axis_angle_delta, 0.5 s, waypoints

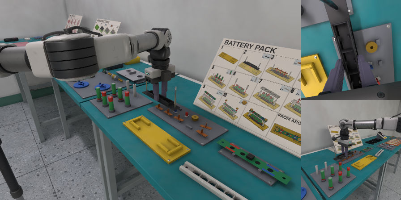R 783 -25 64, 1 0 -100, 96 29 1, 26. Base. Camera 506 -689 409, 30 84 -45, 94 -34 -1

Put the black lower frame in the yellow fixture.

position: -6.5 -11.4 -0.1; rotation: -0.15 0.99 -0.05 0.3; gripper: 2.0
